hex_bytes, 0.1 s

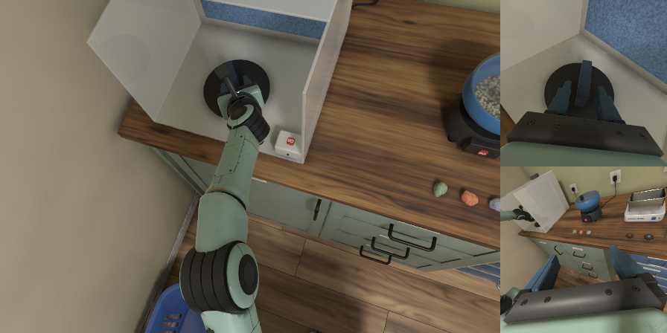R 524 575 -179, -24 40 88, 97 16 19, 94. L -132 732 476, -22 58 79, 96 -1 28, 46. Camera 1657, -12 93 34, 99 13 0

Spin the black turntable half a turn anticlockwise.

8008008008008008000008277937727E18187A7836
